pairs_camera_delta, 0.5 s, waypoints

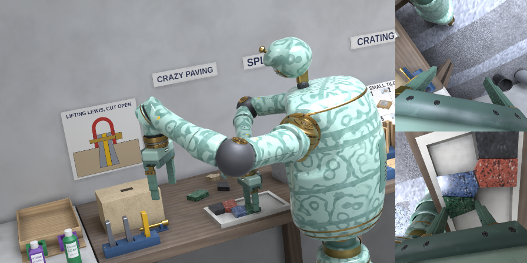R 199 269 1973, 13 96 24, -34 -19 92, 61. L -92 153 1483, 14 96 25, -32 28 -90, 110. Base. Camera 1608, -14 -96 -25

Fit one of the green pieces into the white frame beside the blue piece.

R: position x=+0 y=+4 z=+2 rotation rx=+0.0 ry=+0.0 rz=+0.1 grip=-10 | L: position x=+0 y=+0 z=+0 | base forward=+0 left=+0 turn_left=+0.0
